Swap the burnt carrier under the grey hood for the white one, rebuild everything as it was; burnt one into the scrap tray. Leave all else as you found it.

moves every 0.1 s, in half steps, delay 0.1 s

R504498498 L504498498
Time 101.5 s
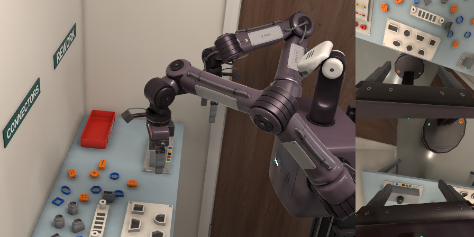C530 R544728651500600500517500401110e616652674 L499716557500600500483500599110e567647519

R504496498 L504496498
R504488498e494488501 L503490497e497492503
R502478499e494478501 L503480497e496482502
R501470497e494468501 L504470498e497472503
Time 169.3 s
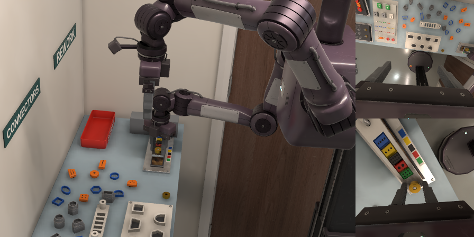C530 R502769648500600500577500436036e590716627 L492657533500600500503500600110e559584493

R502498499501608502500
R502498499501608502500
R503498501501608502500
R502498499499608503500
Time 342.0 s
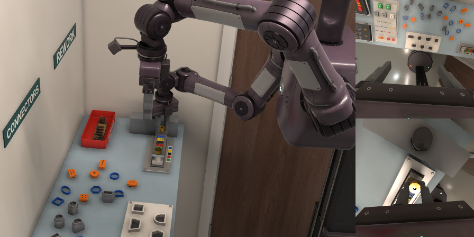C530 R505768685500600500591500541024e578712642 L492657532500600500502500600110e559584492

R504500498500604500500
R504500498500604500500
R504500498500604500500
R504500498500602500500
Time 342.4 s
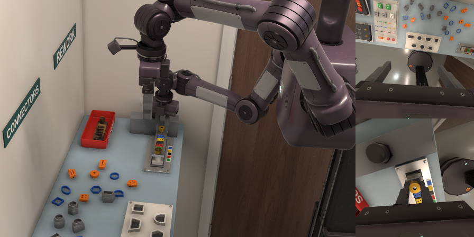C530 R505768685500600500593500463024e581713639 L492657532500600500502500600110e559584493

R504500498500602500500
R502500499500602500500
R502500499500602500500
R502500499500602500500
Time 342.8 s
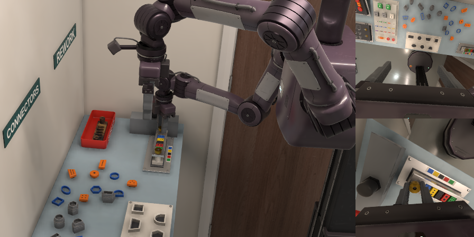C530 R505769685500600500538500408024e583714637 L492657532500600500502500600110e559584493

R502500499500604500500
R502500499500602500500
R502500499500602500500
R502500499500602500500
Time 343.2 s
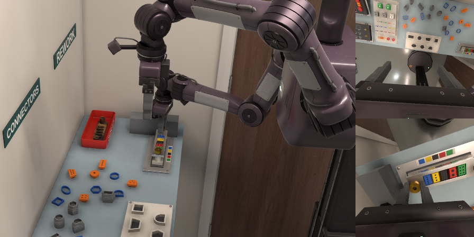C530 R505769685500600500461500408024e582714637 L492657532500600500502500600110e559584493

R502500499500602500500
R502500499500604500500
R503500501500604500500
R503500501500602500500
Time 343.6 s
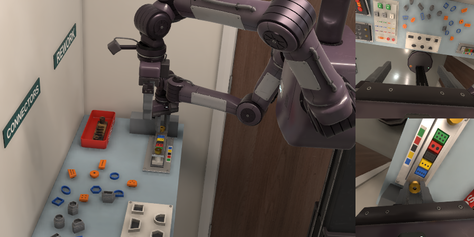C530 R505769685500600500407500463024e580713638 L492657532500600500502500600110e559584493

R504500500500602500500
R504500498500602500500
R504500498500602500500
R504500498500602500500
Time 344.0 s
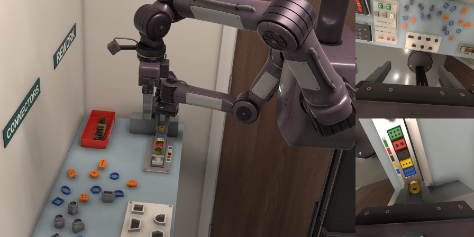C530 R505769685500600500408500540024e576712639 L492657532500600500502500600110e559584492

R504500498500604500500
R504500498500602500500e476488495
R504500498500602500500e490496498
R504500498500602500500e495498498
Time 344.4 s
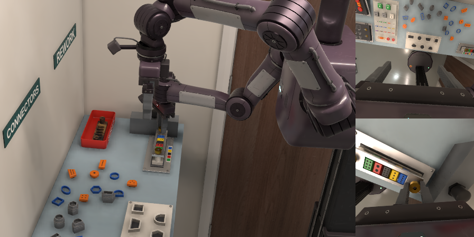C530 R505769685500600500464500593024e571709639 L492657532500600500502500600110e559584492

R504500498500604500500e493498499
R504500498500604500500e492496497
R504500498500602500500e495498498
R504500498500594500512e492496497
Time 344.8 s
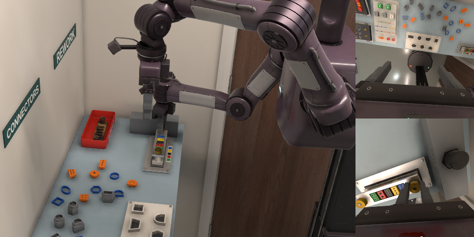C530 R505769685500600500542500591024e571709639 L492657532500600500502500600110e559584492

R504500498500558500500
R504500498500520500500
hold
hold
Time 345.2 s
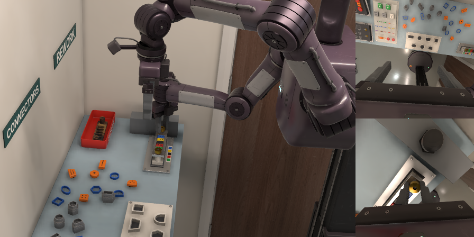C530 R505769685500600500578500562032e570709638 L492657532500600500502500600110e559584492

hold
hold
R501496497
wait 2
R502496499500454500500
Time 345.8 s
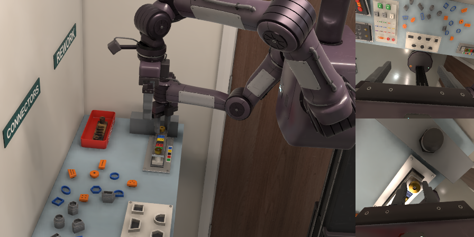C530 R505769685500600500577500563036e570709638 L492657532500600500502500600110e559584492

R502496499500408500500
R504498498500392500500
R504498498501392502500
R504498498499394503500
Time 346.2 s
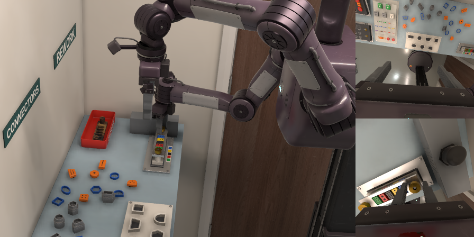C530 R505769685500600500522500598036e576711639 L492657532500600500502500600110e559584492

R503498497500392500500
R501498497500392500500
R502498499500392500500
R502498499500392500500
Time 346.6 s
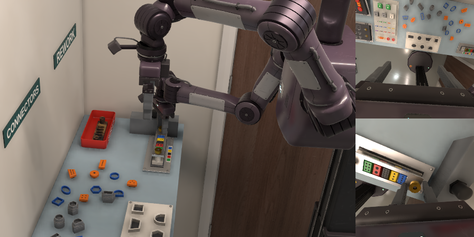C530 R505769685500600500452500588036e580713638 L492657532500600500502500600110e559584492

R502498499500394500500
R502498499498394501500
R502496499498392501500
R503496497501392502500
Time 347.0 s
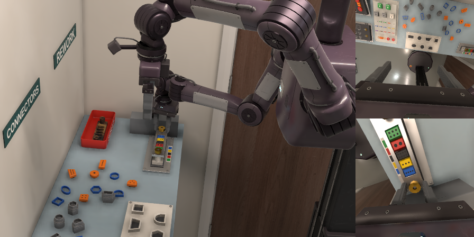C530 R505769685500600500401500513036e582714637 L492657532500600500502500600110e559584492

R503498497501394502500
R502500499500392500500
R502498499500392500500
R501498497500392500500
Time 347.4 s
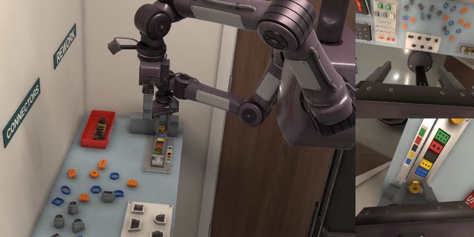C530 R505769685500600500417500444036e583714637 L492657532500600500502500600110e559584492

R501498497500392500500
R502498499500392500500
R502496499500394500500e480490519
R504496498500394500500
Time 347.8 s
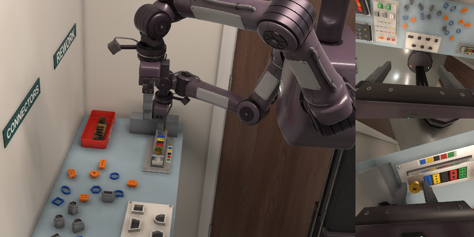C530 R505769685500600500486500401036e582713638 L492657532500600500502500600110e559584492

R504498498500392500500
R501498497500392500500
R502496499500392500500
R503496497500392500500
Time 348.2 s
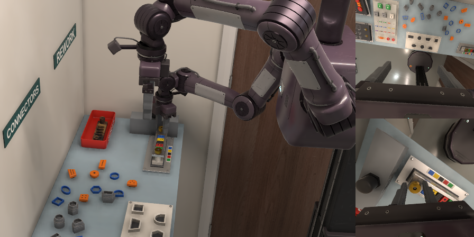C530 R505769685500600500564500423036e578711643 L492657532500600500502500600110e559584492

R503496497500394500500e487486525
R504498498500394500500e493492514
R502498499500392500500e495496504
R501496497500392500500e498498501
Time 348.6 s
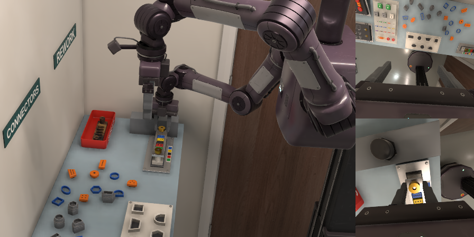C530 R505769685500600500600500494036e576709647 L492657532500600500502500600110e559584492

R502496495500392500500e496498502
R503498497500392500500e496496506
R502498499500392500500e498498505
R502496499500392500500e499498503
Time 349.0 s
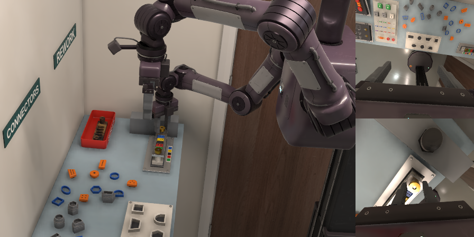C530 R505769685500600500571500570036e576709647 L492657532500600500502500600110e559584492

R503496497500400500500e498496505
R503496497500436500500
hold
R504498498
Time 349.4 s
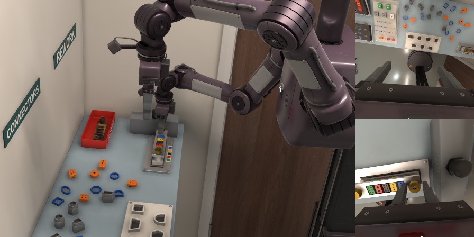C530 R505769685500600500511500599036e576709647 L492657532500600500502500600110e559584492

R504498498501500502464
hold
hold
hold
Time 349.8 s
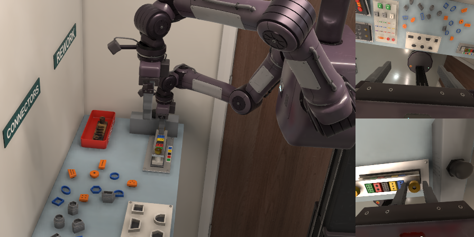C530 R505769685500600500509500600035e576709648 L492657532500600500502500600110e559584492

hold
hold
hold
hold
R502496499500546500500
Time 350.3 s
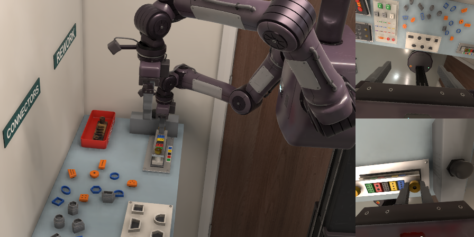C530 R505769685500600500509500600024e576709648 L492657532500600500502500600110e559584492

R502496499500590500500
R502496499500604500500
R502496499500604500500
R502496499500604500500
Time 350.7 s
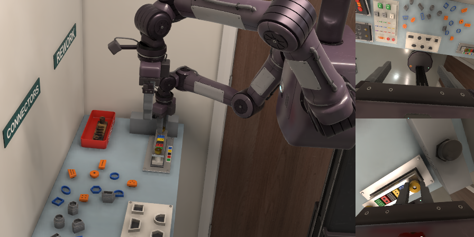C530 R505769685500600500559500580024e578711644 L492657532500600500502500600110e559584492

R502496499500604500500
R503496501500604500500
R503496501500604500500
R503496501500604500500
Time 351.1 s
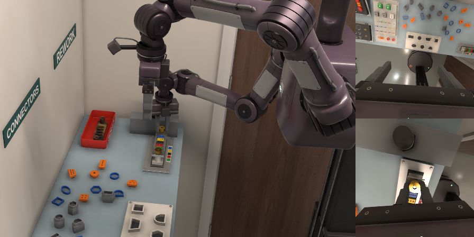C530 R505769684500600500599500513024e581713640 L492657532500600500502500600110e559584492

R503496501500604500500
R503496501500604500500
R504496500500604500500
R504496500500604500500
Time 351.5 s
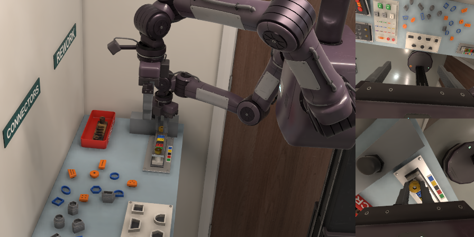C530 R505769684500600500578500437024e582713638 L492657532500600500502500600110e559584492

R504496500500604500500
R504496500500604500500
R504496500500604500500
R504496500500604500500
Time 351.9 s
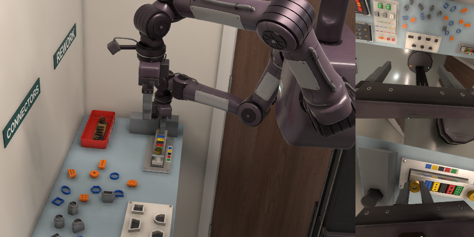C530 R505769685500600500509500400024e582714637 L492657532500600500502500600110e559584492

R506496498500604500500
R506496498500604500500
R506496498500604500500
R506496498500604500500
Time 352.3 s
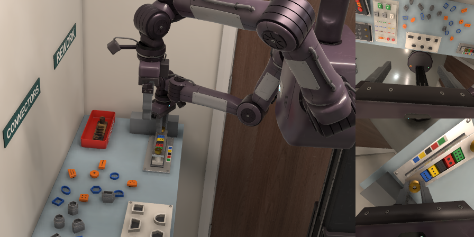C530 R505769685500600500435499424024e581713637 L492657532500600500502500600110e559584492

R506496498500604500500e469488509
R504496498499604498500
R503496497499604498500
R503496497500604500500
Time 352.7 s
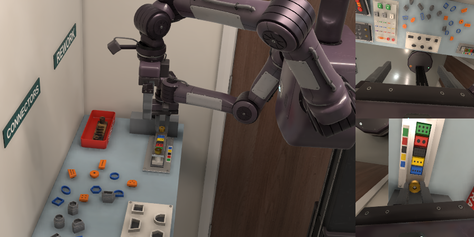C530 R505769685500600500400500494024e577712638 L492657532500600500502500600110e559584492

R503496497500604500500
R503496497500604500500e474488500
R503496497500604500500e487494499
R503496497500604500500e494496501
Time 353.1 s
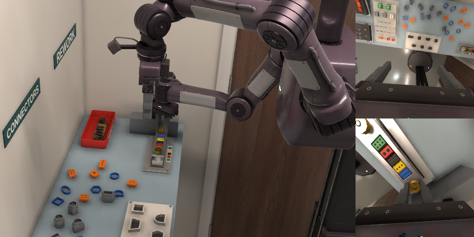C530 R505769685500600500427500568024e571709638 L492657532500600500502500600110e559584492

R502496499500604500500e493496499
R502496499500604500500e492496501
R502496499500598500512e494496501
R502496499500560500500
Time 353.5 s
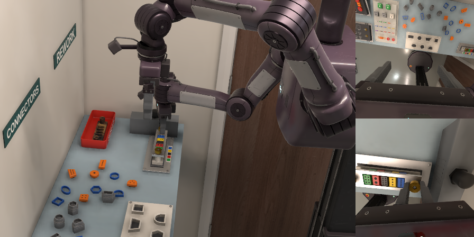C530 R505769685500600500498500600024e571709638 L492657532500600500502500600110e559584492

hold
hold
hold
R503498497500500500500
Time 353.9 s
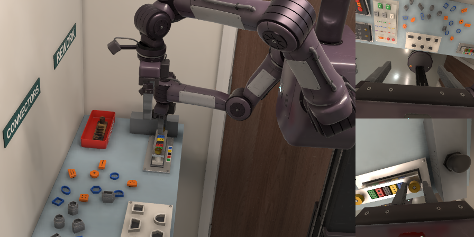C530 R505769685500600500524500597036e571709638 L492657532500600500502500600110e559584492

R503498497500492500500
R503498497500454500500
R502498499500412500500
R504498498500394500500
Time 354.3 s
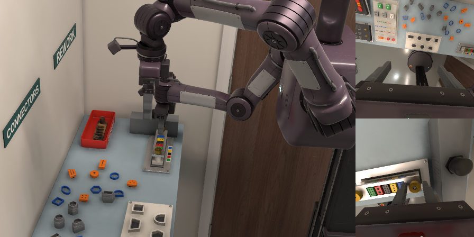C530 R505769685500600500510500600036e572710639 L492657532500600500502500600110e559584492

R504498498500392500500
R502498499500392500500
R501498497498392501500
R503498497498392501500
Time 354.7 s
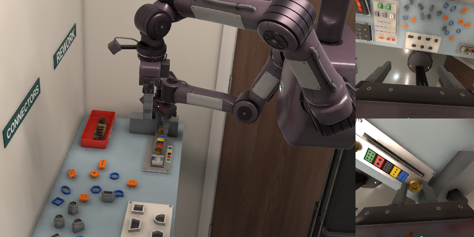C530 R505769685500600500433500574036e578712639 L492657532500600500502500600110e559584492

R504498498501392502500
R502498499501392502500
R502498499500392500500
R502496499500392500500
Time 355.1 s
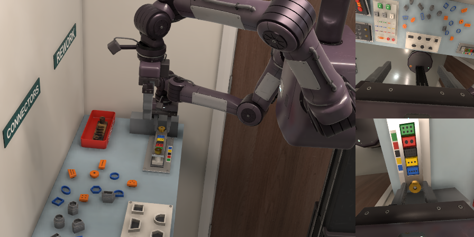C530 R505769685500600500400500500036e582713637 L492657532500600500502500600110e559584492

R502498499500392500500
R501498497500392500500
R503498497500392500500
R504498498500390500500
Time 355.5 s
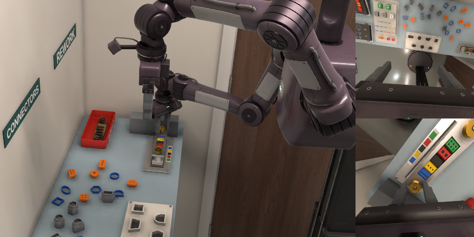C530 R505769685500600500441500419036e583714637 L492657532500600500502500600110e559584492

R502498499500392500500
R502498499498392501500
R501498497498392501500
R501496497500392500500
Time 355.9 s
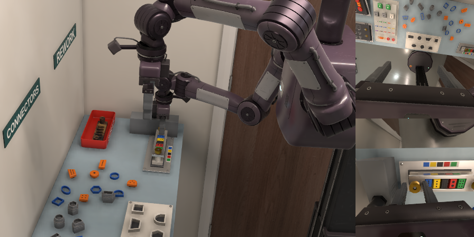C530 R505769685500600500510500401036e582713638 L492657532500600500502500600110e559584492

R502496499501392502500
R502498499501392502500
R504498498500392500500
R503498497500392500500
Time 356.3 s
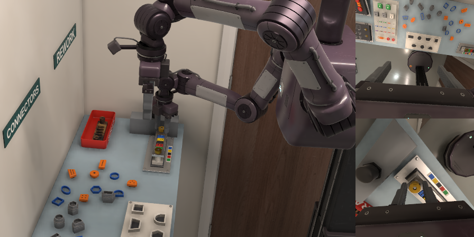C530 R505769685500600500581500441036e580712641 L492657532500600500502500600110e559584492

R501498497500392500500e478482535
R502498499500392500500
R502496499500392500500e488488523
R503496497500392500500e495496504
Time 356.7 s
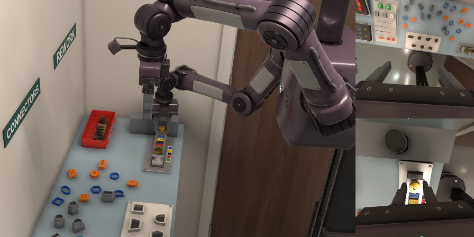C530 R505769685500600500598500521036e577709647 L492657532500600500502500600110e559584492

R503496497500392500500e496498502
R503496497500390500500e498498501
R503498497500398500500e498498505
R503498497500438500500
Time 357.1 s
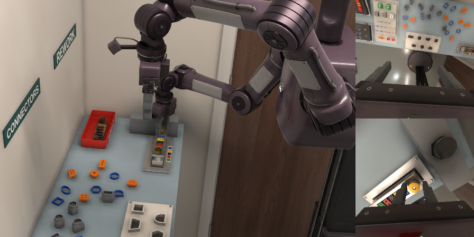C530 R505769685500600500542500591036e576709647 L492657532500600500502500600110e559584492

R502498499500478500500
hold
R504496498500502500464
R503496497
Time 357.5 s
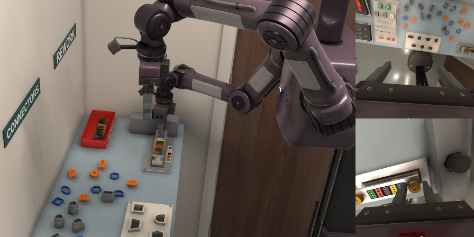C530 R505769685500600500524500597036e576709648 L492657532500600500502500600110e559584492

hold
hold
hold
hold
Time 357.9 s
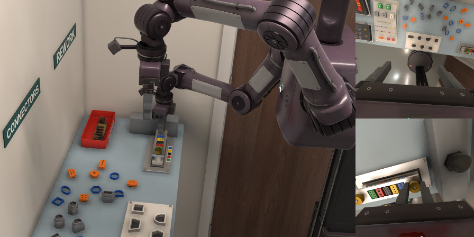C530 R505769685500600500525500597024e576709648 L492657532500600500502500600110e559584492

hold
hold
R502496499500546500500
R502498499500592500500
R502498499501608502500
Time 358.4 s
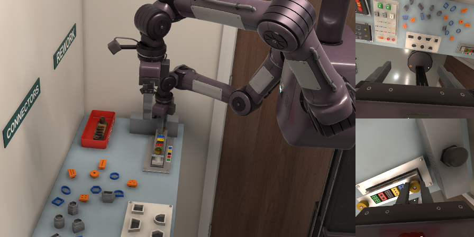C530 R505769685500600500547500588024e576709647 L492657532500600500502500600110e559584492

R502498499500610500500
R502498499500608500500
R502496499500608500500
R502496499500608500500
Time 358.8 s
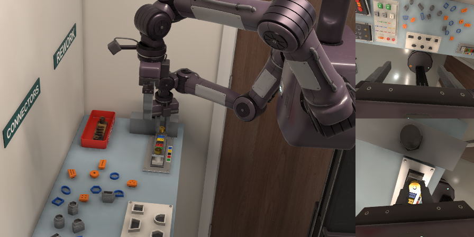C530 R505769685500600500599500513024e580712640 L492657532500600500502500600110e559584492

R502496499500608500500
R504498500500608500500
R504498500500608500500
R504498500500610500500
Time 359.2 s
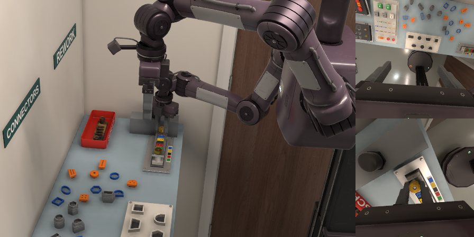C530 R505769685500600500583500444024e582713638 L492657532500600500502500600110e559584493

R504498498500610500500
R504498498500608500500
R504498498500608500500
R504498498500608500500
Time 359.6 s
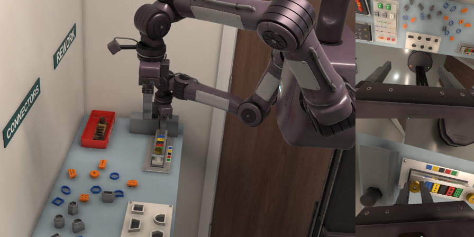C530 R505769685500600500514500401024e583714637 L492657532500600500502500600110e559584492

R504498498500608500500
R504498498500608500500
R504498498500610500500
R504498498500608500500
